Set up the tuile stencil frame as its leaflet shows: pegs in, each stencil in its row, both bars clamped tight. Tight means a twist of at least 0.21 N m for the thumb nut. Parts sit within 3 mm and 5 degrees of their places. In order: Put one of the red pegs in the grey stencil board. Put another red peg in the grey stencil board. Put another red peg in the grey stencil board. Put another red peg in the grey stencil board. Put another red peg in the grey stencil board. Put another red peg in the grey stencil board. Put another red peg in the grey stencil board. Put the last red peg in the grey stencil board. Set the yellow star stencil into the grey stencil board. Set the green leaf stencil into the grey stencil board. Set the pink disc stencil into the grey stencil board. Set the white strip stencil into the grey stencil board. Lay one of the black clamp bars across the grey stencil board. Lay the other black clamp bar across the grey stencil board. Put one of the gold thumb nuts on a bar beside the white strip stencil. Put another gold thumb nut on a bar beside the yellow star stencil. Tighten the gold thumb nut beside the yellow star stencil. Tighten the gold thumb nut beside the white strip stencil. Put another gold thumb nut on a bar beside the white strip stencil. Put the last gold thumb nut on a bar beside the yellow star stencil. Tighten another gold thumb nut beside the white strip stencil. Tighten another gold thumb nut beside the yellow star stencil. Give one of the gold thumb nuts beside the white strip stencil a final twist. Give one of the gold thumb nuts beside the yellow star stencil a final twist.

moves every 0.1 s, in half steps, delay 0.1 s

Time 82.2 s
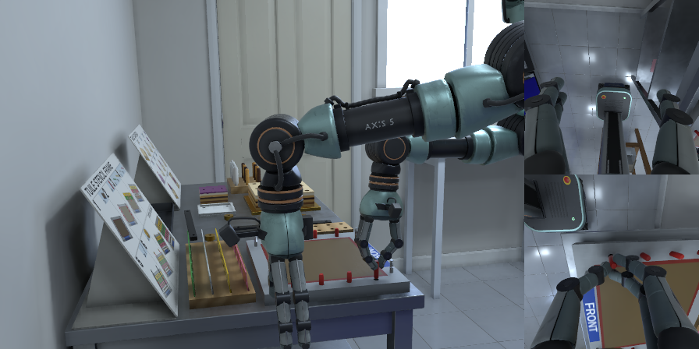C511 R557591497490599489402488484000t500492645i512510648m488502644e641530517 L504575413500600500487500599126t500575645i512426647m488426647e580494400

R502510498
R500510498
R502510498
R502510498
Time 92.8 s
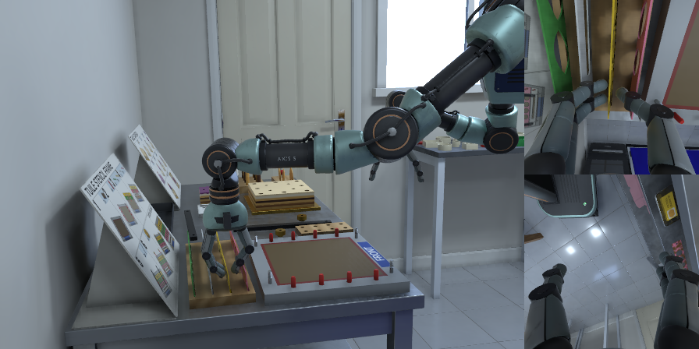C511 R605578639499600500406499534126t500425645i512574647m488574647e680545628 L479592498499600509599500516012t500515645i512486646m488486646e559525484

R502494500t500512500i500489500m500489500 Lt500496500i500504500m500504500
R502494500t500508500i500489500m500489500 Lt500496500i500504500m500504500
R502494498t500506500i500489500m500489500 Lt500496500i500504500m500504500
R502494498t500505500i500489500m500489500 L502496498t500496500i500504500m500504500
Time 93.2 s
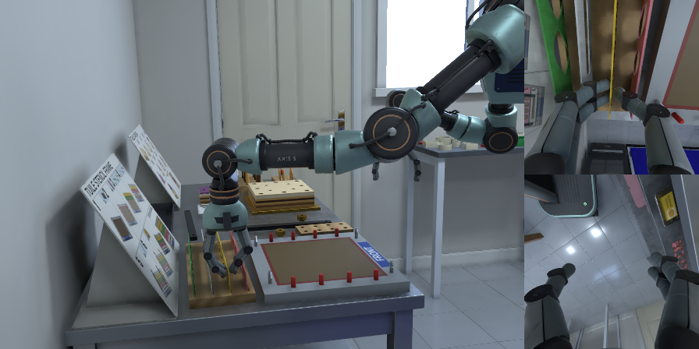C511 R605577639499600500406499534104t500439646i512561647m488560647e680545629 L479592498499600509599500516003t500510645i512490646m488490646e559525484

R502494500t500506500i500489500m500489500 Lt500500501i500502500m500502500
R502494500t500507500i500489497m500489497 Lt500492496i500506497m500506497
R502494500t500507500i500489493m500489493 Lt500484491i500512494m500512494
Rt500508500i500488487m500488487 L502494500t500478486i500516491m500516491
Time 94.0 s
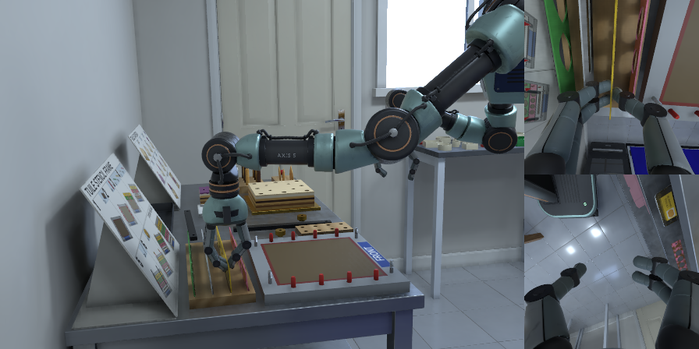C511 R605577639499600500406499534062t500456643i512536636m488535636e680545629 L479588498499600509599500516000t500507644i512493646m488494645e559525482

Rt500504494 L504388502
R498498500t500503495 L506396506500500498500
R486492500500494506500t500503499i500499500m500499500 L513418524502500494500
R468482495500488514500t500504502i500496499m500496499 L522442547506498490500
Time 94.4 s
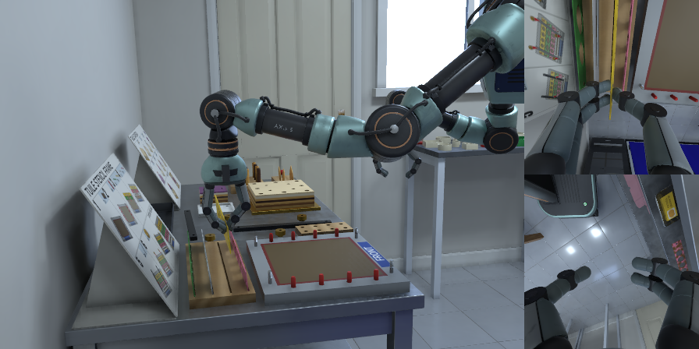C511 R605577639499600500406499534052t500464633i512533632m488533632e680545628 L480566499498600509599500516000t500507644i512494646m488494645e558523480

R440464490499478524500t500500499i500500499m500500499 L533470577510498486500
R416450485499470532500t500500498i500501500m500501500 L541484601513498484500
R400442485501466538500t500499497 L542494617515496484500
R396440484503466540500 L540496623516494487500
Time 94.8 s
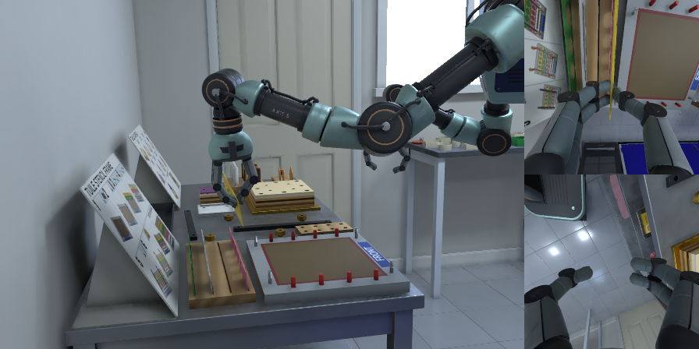C511 R593571637484599498403484520049t500466633i512532632m488532632e674547627 L486558514507599515598491517000t500507644i512493646m488494645e557522488

R396438484505466542500 L542496625519494485500
R395436482506466544500 L548496628519496483500
R397438482510468544500 L552496624519496479500
R397438480512470544500 L558496622517496477500
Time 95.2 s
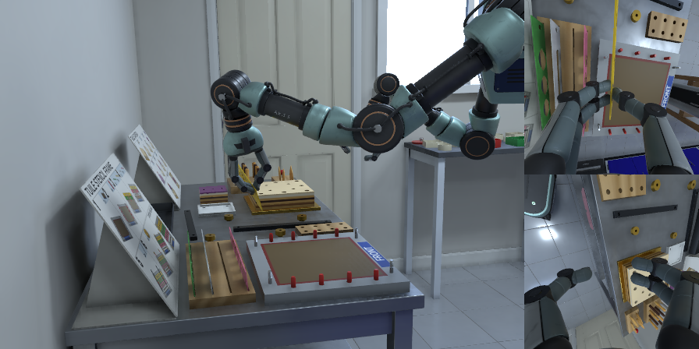C511 R570558634456590494410456495050t500466631i512533632m488533632e661549623 L495558540517595527596478518000t500507644i512493646m488494645e559523501

R395440480514470545500 L566496618515498474500
R399446483517474541500 L570494612513500472500
R408464485515480535500 L574494609511502468500
R422486487511486524500 L576494605509502468500
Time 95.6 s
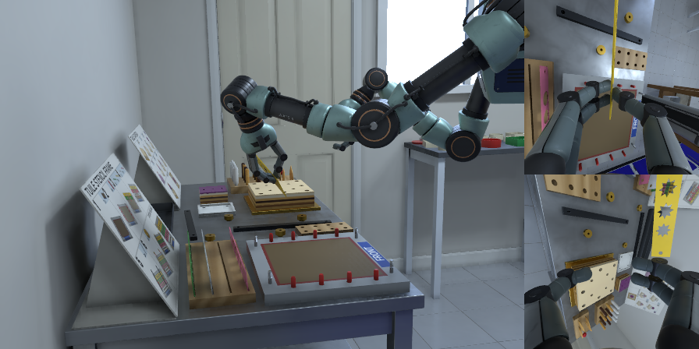C511 R547546630433574490431433472050t500466631i512533632m488533632e647549616 L508557566534587537589458517000t500507644i512493646m488494645e561521514

R436504488507492516500 L570494606511500472500
R446514490504496510500 L560494606513498478500
R456522491502498506500 L545494584511498484500
R466522493 L530496555506498488500
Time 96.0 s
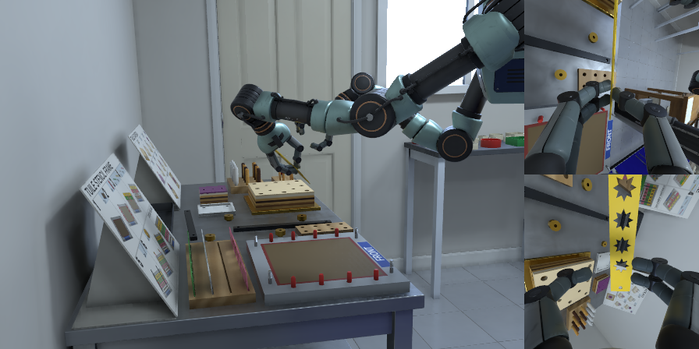C511 R532545628425565489442427463050t500466631i512533632m488533632e639548609 L522556589550575543579440513000t500507644i512493646m488494645e563516525

R482514493 L515498525
L506498506
hold
R504498498 L502496496502500500500
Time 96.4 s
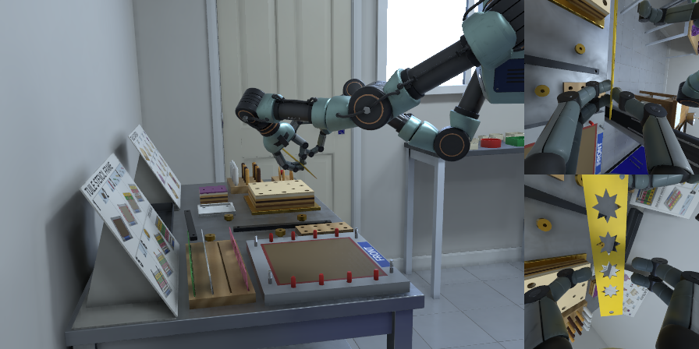C511 R527549627424564489443427463050t500466631i512533632m488533632e637548607 L526556596554571545576436512000t500507644i512493646m488494645e563513529

hold
L502498498
hold
hold
L504498496
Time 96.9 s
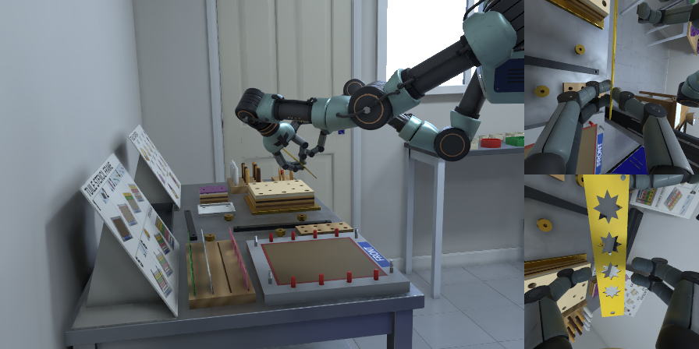C511 R527549627424564489443427463050t500466631i512533632m488533632e637548607 L526556596554571545576436511000t500507644i512493646m488494645e563513528

R502498496 L504498494
hold
hold
hold
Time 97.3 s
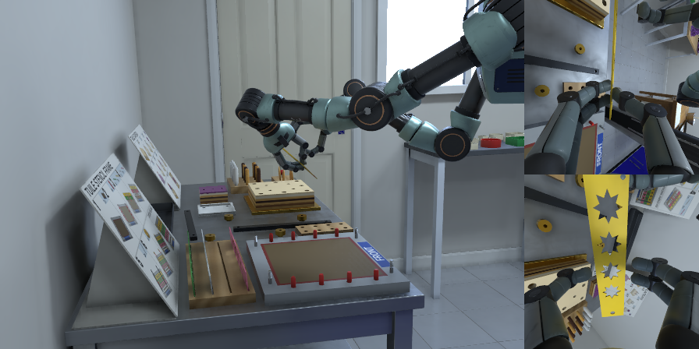C511 R527549627424564489443427463050t500466631i512533632m488533632e637548606 L526556596554571545576436511000t500507644i512493646m488494645e563514528

B499505503
L502496498 B495516513
B490530527
B485543538
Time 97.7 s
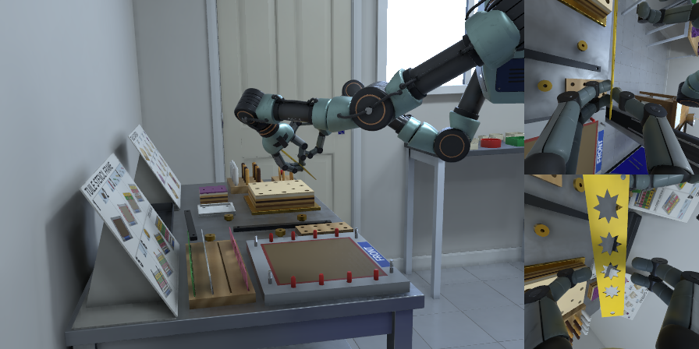C511 R525549621424564487444426462050t500466631i512533632m488533632e636548603 L525556591553572546575436513000t500507644i512493646m488494645e563513524

B482550544
B482550543
B486541536
B491527525
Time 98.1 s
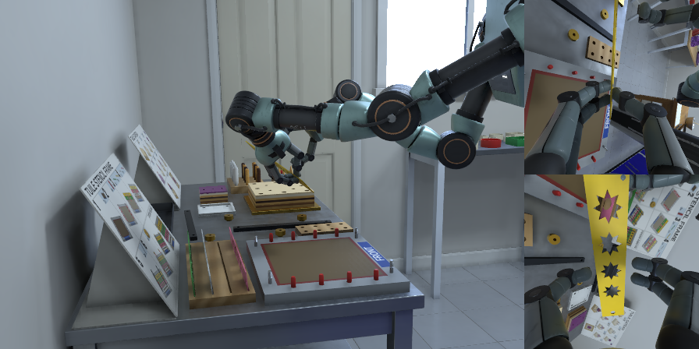C511 R515548579427564478449427455050t500466631i512533632m488533632e628548579 L519556549547571553573435522000t500507644i512493646m488494645e565514493

B496512512
B498511510
B497523520
B494540533
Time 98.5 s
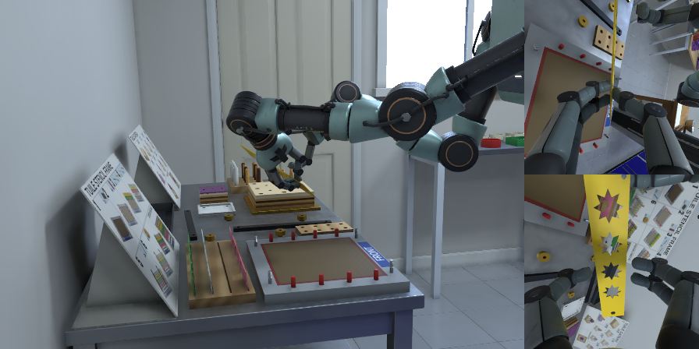C511 R513549570428564475451426453050t500466631i512533632m488533632e625548571 L518556540544572554572436526000t500507644i512493646m488494645e567513480

B492551542
B491554544
B492550540
B495535529
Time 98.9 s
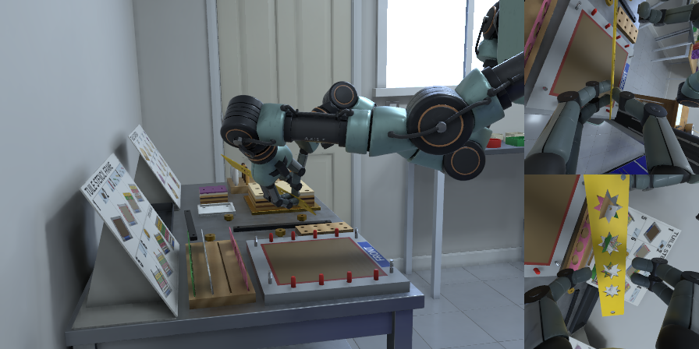C511 R506548527431565467457427447050t500466631i512533632m488533632e618548545 L514556497538571560569435533000t500507644i512493646m488494645e570514450

R503502530 B497518516
hold
hold
hold
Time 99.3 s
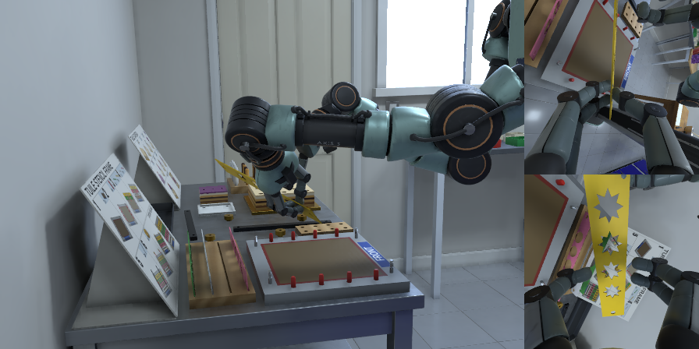C511 R505549517432564464459427446050t500466631i512533632m488533632e615548535 L515556488535571561567436536000t500507644i512493646m488494645e573513436

hold
hold
hold
Li500517491m500515493
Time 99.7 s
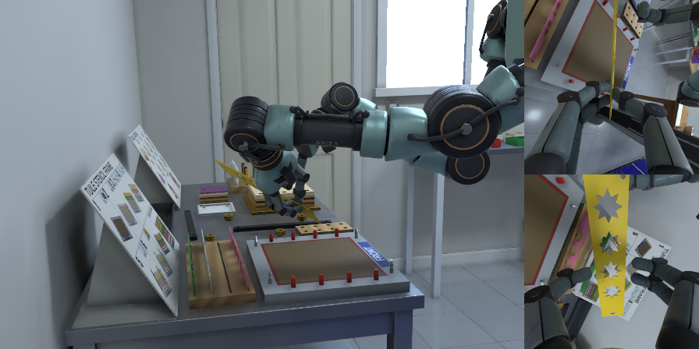C511 R505548516433564464459427446050t500466631i512533632m488533632e615548535 L515556487535571561567436536000t500507644i512493646m488494645e573513437

hold
hold
hold
R490510490504502494500
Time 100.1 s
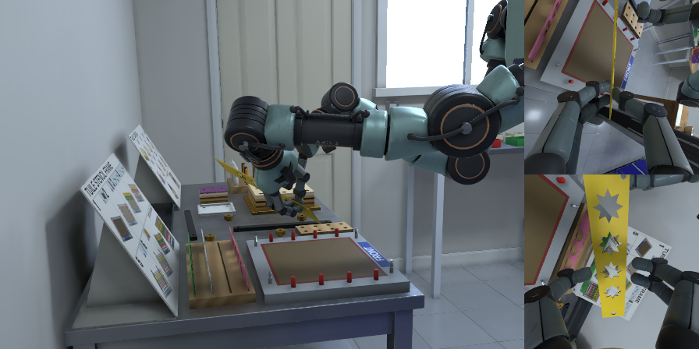C511 R505549517433564464459426446050t500466631i512533632m488533632e615548535 L515556488535571561567436536000t500507644i512494646m488494646e573513436

R479520481506504490500
R475526479506502492500
R477524483504500494500
R488514492
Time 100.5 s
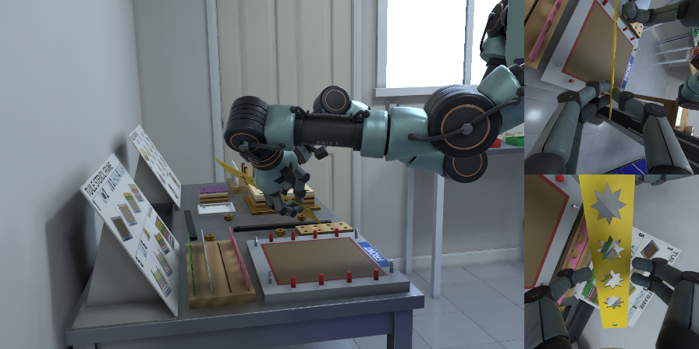C511 R500554514436569467455431444050t500466631i512533632m488533632e611546531 L515556487535571561567436536000t500507644i512494646m488494646e573513437

hold
hold
hold
R502498500t500504498i500496498m500496498
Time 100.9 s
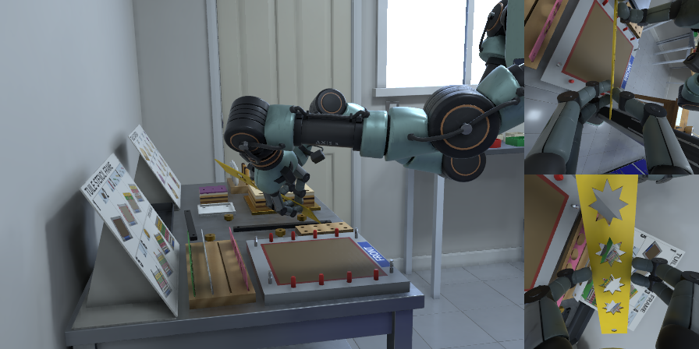C511 R499555513436570467454431444050t500466631i512533632m488533632e610545529 L515556488535571561567436536000t500507644i512493646m488494646e573513437

Rt500505498i500495498m500495498
R500498500t500501500i500500501m500501500
Rt500501500i500500501m500499500
Rt500503499i500498500m500498500
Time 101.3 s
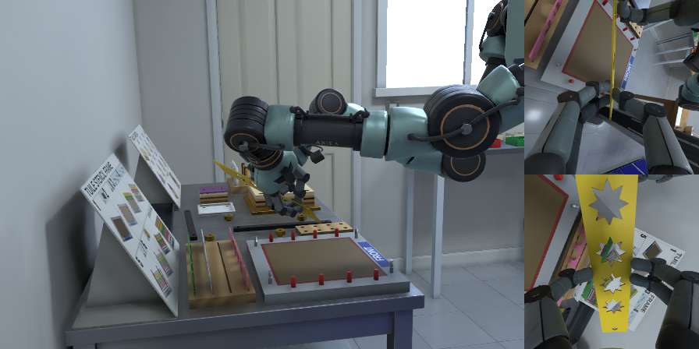C511 R499555513436570467454431444047t500468630i512532632m488531631e610545529 L515556488535571561567436536000t500507644i512493646m488494646e573513437

Rt500502499i500498499m500498500
hold
Rt500503499i500498499m500498499 Lt500485492i500513494m500511495
Rt500504499i500497499m500497499 Lt500495497i500505498m500504498
Lt500501500i500499500m500499500
Rt500505499m500496499 Lt500502500i500498500m500498500
Ri500496499 Lt500503500i500497500m500497500
Rt500505498 Lt500503500i500496500m500496500
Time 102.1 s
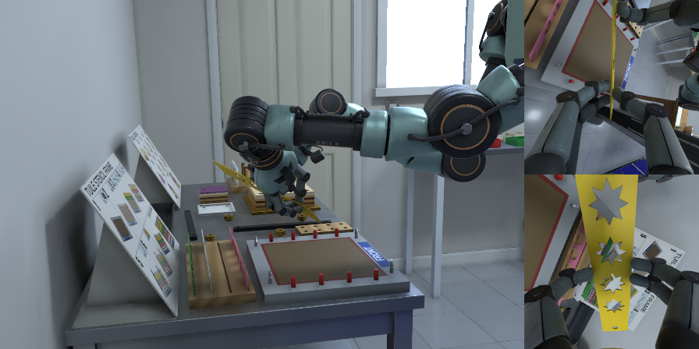C511 R499555513436570467454431444046t500468630i512531631m488531631e610545529 L515556487535571561567436536001t500509645i512491646m488492646e573513436

Lt500503500
Lt500503500m500497500
L502496498i500498500m500498500
L498486488t500502501m500498501
L493474476t500502501
L493474460496504504500
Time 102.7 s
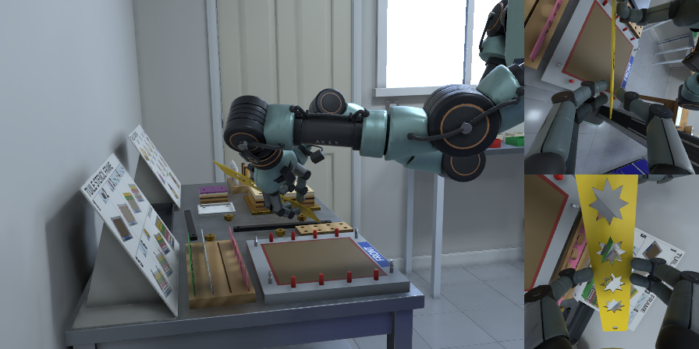C511 R499555513436570467454431444046t500468630i512531631m488531631e610545529 L514555487535571561567436536009t500514645i512487646m488488646e572513436

L498482446492508510500m500499500
L496498430487512524500
R504498500500502500500 L489514418483514537500
R506504502498506494500 L485522403478518545500
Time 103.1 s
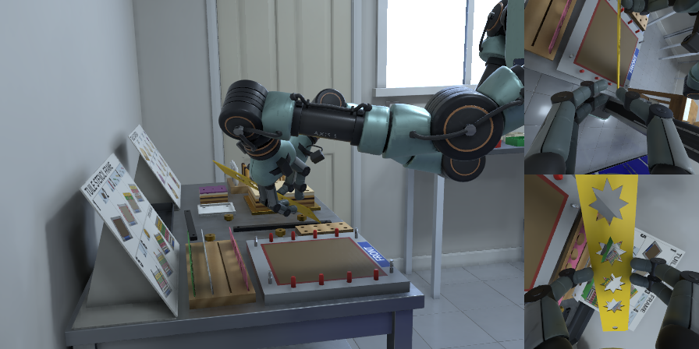C511 R499555513436570467454431444046t500468630i512531631m488531631e610545529 L512552476532577555574443536012t500515645i512487646m488486647e573515432

R508516506498512486500 L486524393474520549500
R510530510499520474500 L490522386470524549500
R514542514499528462500 L498520382466528545500
R515550519502534454500 L510518378465530539500
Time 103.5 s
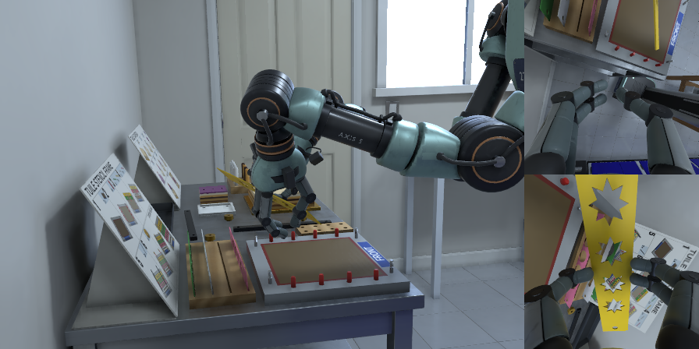C511 R500559515441576472443436449046t500468630i512531631m488531632e609545529 L508558454509592537593479531012t500515645i512487646m488486647e580526427

R517554521504536450500 L522516373463532535500
R517554521508536450500 L534514379463532527500
R517554521510534450500 L544514387465528517500
R517556521512532450500 L543512413474522509500
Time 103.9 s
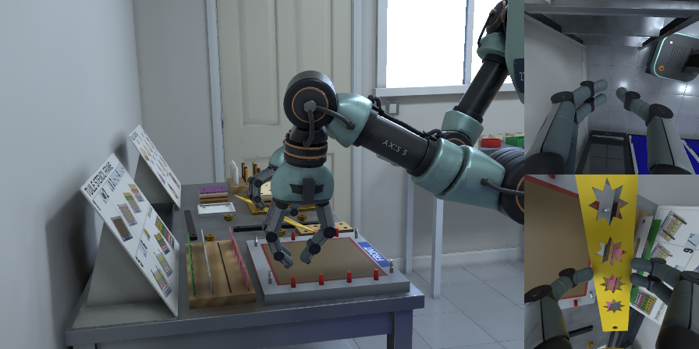C511 R504570519465592486414462466046t500468630i512531631m488531632e601540527 L511561427490599513599509511012t500515645i512487646m488486647e590536418

R513558520514528454500 L534508445484514503500
R511562518513520464500 L519504475492508500500
R508564512509512476500 L508500492
R506558506504506488500
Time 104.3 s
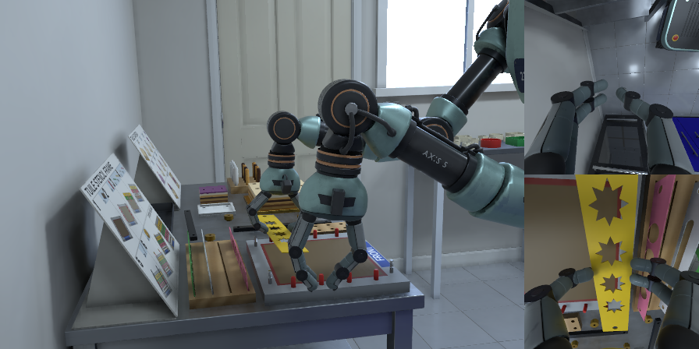C511 R507583523495600498402494483046t500468630i512531631m488531632e590532528 L518564413486599501599514497012t500515645i512487646m488486647e598541411

R504544502
R504524500
hold
hold
